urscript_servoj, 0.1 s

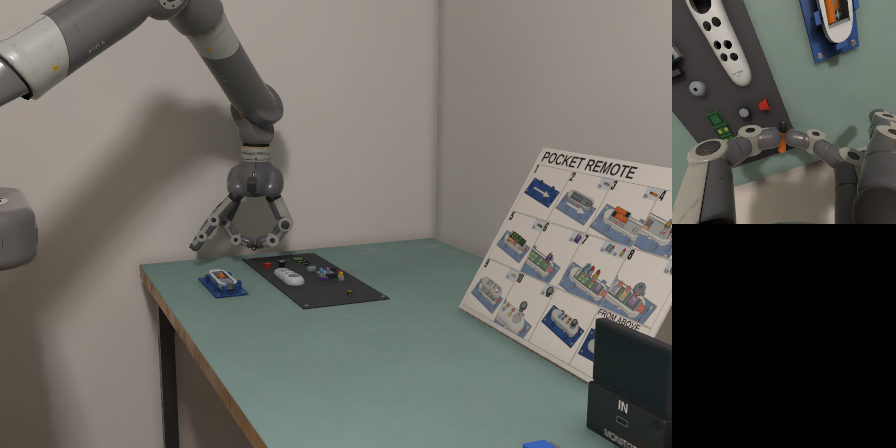R joints -12 51 26 83 -40 63 -127, 605 309 42, -5 0 -100, -90 44 4, 3, tips 0 -15 158, 30 114 166, 0 11 160, -30 117 163. Torso joints 713. Camera 79 -1279 404, 40 90 -19, 91 -41 -1
servoj([-0.2106, 0.8918, 0.4485, 1.4482, -0.6949, 1.0926, -2.2202])
rq_move(250)
set_thumb([0.000, -0.015, 0.158])
set_index([0.030, 0.114, 0.166])
set_middle([0.000, 0.011, 0.160])
set_ring([-0.030, 0.117, 0.163])
set_torso([0.713])

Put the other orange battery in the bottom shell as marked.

servoj([-0.2222, 0.8418, 0.3982, 1.5153, -0.6190, 1.0540, -1.9322])
rq_move(254)
set_thumb([0.000, -0.013, 0.157])
set_middle([0.000, 0.009, 0.159])
set_ring([-0.030, 0.113, 0.167])
